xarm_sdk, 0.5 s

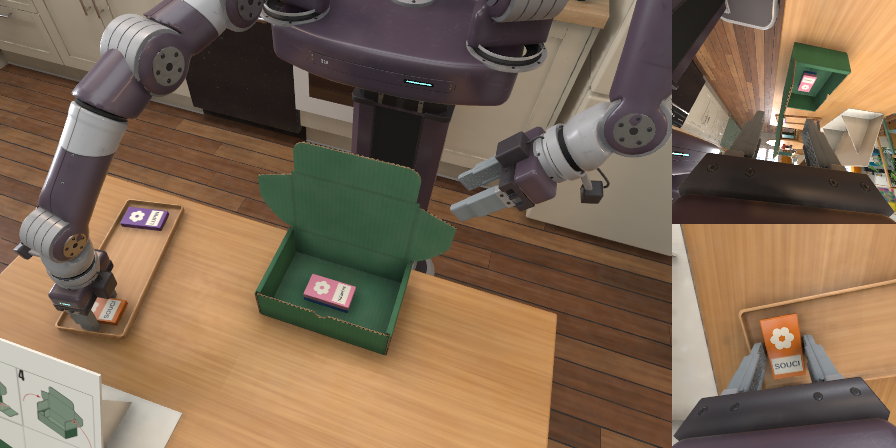R 588 -354 18, 2 -13 -99, -98 -21 1, 54. L 330 191 260, 2 -64 -76, 100 1 1, 54. Base. Camera 813 163 741, -59 -21 -78, -35 94 1
right.set_servo_cartesian([587.9, -353.7, 18.2, 179.5, -7.7, -77.9])
right.set_gripper_position(489)
left.set_servo_cartesian([330.2, 191.2, 260.4, 179.2, 40.1, 90.1])
left.set_gripper_position(485)
base.move(0.0, 0.0, 0.0)

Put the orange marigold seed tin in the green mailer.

right.set_servo_cartesian([588.3, -354.2, 17.3, 179.5, -7.7, -77.9])
right.set_gripper_position(151)
left.set_servo_cartesian([330.7, 191.1, 260.3, 179.3, 40.1, 90.2])
